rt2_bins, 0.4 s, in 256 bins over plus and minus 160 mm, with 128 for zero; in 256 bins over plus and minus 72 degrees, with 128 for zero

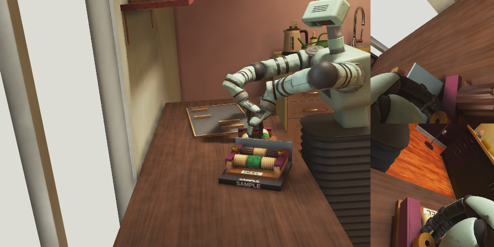R 432 121 69, 0 0 -100, -76 65 1, 21, tips 13 21 105, 20 55 106, 5 54 106. L 445 287 70, 0 -1 -100, -77 -64 0, 22, tips 13 -20 104, 20 -53 106, 6 -54 105. Base. Camera 610 1730 625, 7 -95 -31, -100 -5 -8

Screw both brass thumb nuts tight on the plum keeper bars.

0 128 128 128 128 127 101 241 128 135 126 127 124 127 128 125 126 128 128 128 128 128 101 242 129 117 124 127 134 126 128 133 126 128 128 128
